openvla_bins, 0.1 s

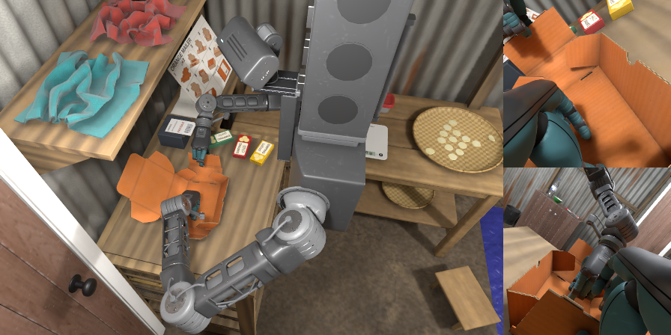R -179 -17 1394, -4 86 51, -12 50 -86, 30, tips 16 16 107, 16 78 107, 6 44 74, -10 40 66. L -207 164 1369, 1 60 80, -14 79 -59, 22, tips 17 -19 124, 16 -69 124, 6 -44 73, -10 -41 65. Base. Camera 1216, -2 -60 -80

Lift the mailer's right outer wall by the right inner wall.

128 135 122 134 127 126 78 128 128 128 128 128 128 128 128 128 128 128 128 128 128 128 128 128 128 59 128 128 128 128 128 128 128 128 128 128 128 128 128 128 128
